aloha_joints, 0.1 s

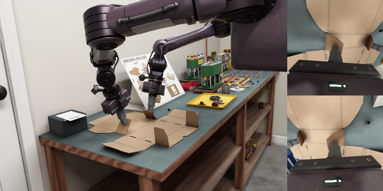R joints 77 28 -96 67 -62 10 130, 571 -93 52, 0 34 -94, 1 -94 -34, 0. L joints 80 26 -102 68 -58 12 134, 571 80 52, 0 -35 -94, 1 -94 35, 0. Torso joints 763. Base. Camera -139 782 397, 63 -74 -24, -77 -64 -6
[1.401, 0.453, -1.775, 1.189, -1.009, 0.217, 2.345, 0.00, 1.350, 0.481, -1.679, 1.174, -1.074, 0.169, 2.263, 0.00, 0.763, 0.000, 0.000, 0.000]

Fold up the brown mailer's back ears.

[1.334, 0.456, -1.757, 1.155, -0.911, 0.262, 2.310, 0.00, 1.281, 0.475, -1.653, 1.126, -0.989, 0.225, 2.216, 0.00, 0.764, 0.000, 0.000, 0.000]
